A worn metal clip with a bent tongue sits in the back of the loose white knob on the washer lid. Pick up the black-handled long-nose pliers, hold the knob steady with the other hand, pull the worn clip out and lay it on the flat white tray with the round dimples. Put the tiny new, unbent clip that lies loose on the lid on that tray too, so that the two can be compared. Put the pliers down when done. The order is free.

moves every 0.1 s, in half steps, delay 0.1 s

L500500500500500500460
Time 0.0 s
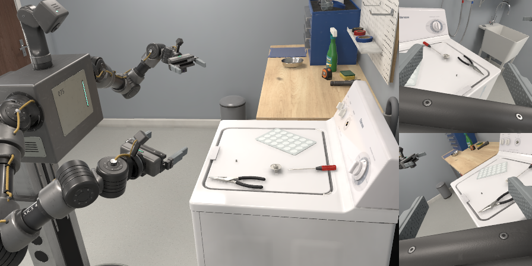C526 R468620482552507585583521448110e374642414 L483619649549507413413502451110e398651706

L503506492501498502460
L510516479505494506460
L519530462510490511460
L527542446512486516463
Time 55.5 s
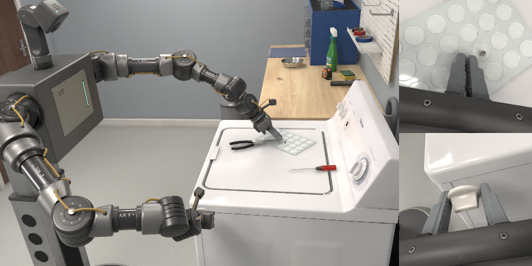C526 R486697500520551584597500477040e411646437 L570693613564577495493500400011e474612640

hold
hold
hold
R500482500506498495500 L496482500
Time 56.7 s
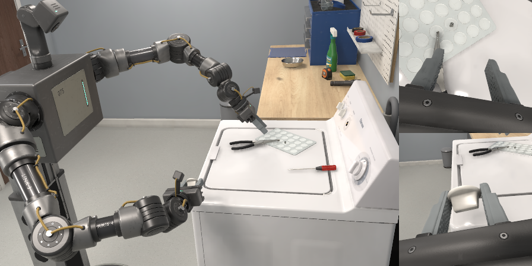C526 R479669514528510595594478474040e396659435 L548675599564574481489484402057e470597659

R471464559518500487500 L390478418474508502500e487496533
R480474541513498489500 L393478419471508501500e489500528
R485484528510500493500 L393478419471508501500e492502520
R493492512 L393478419471508501500
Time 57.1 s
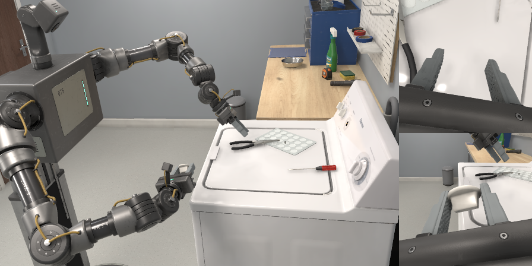C526 R475663523528499596592474472040e393665439 L527670584563570465484467407057e467597665

R496496506502500499500 L391476420471508501500
L391476420471508501500
L393476419471508501500
L391478420470508502500e506526486
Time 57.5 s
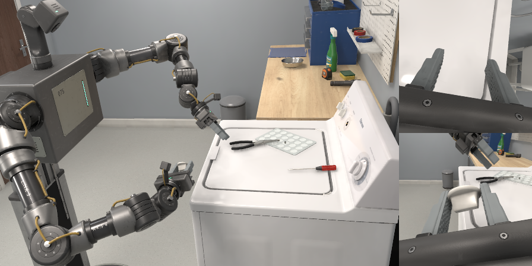C526 R474663524528498596592473472040e392666439 L506666569560562449480450416057e467600665

L391476420470508502500
L392476422470508502500
L392474422470508502500
L394474421469508500500
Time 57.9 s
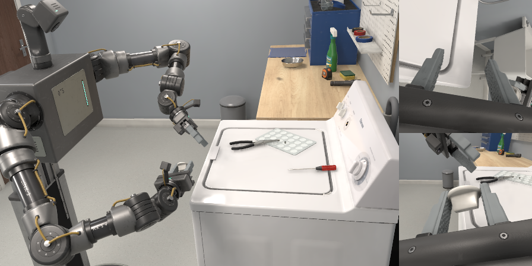C526 R474663524528498596592473472040e392666439 L485661553557550435477434429057e469608660

R500500500 L396476420470510499500e497616463
L409480420473508500500
L431484423478506500500
L465498430482504500500
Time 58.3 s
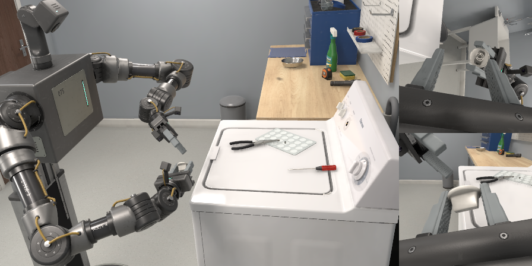C526 R474663524528498596592473472040e392666439 L467657538553538424474422443057e468632651

L498508441
L514510455495502498500
L516508470
L511506486
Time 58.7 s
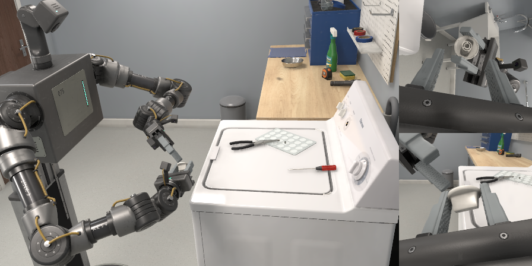C526 R474663524528498596592473472040e392666439 L468659529552534422473420447057e464644645

hold
hold
hold
L507506488496502500497
L514510475489504501500
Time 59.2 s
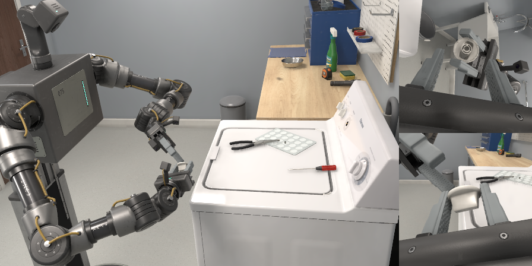C526 R474663524528498596592473472040e392666439 L468659528552534422473420447057e464645644

L521514465487506502500
L523514462489506501500e498510483
L522512467
L514508475
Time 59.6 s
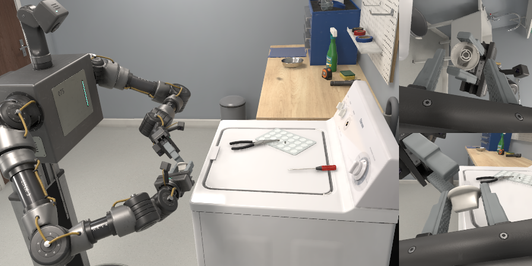C526 R474663524528498596592473472040e392666439 L472662521549529418472416454054e463648641

L507504488
hold
hold
L498500501500500500479
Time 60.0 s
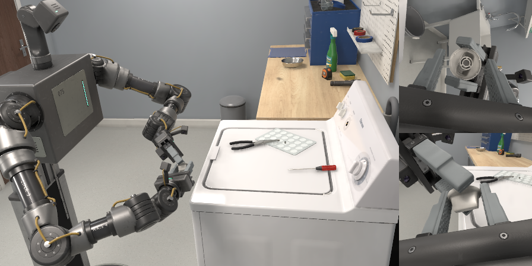C526 R474663524528498596592473472040e392666439 L474663519549528418472416454054e463648640

hold
hold
hold
hold
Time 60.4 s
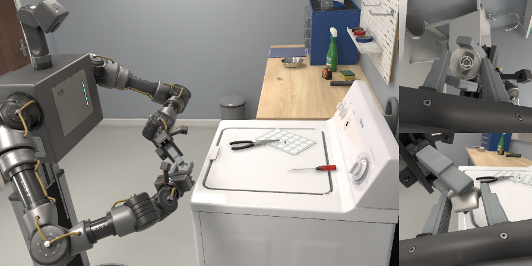C526 R474663524528498596592473472040e392666439 L474663519549528418472416454040e463648640

hold
R500500500500500500523 L500500500500500500493
L500500500500500500504
hold
hold
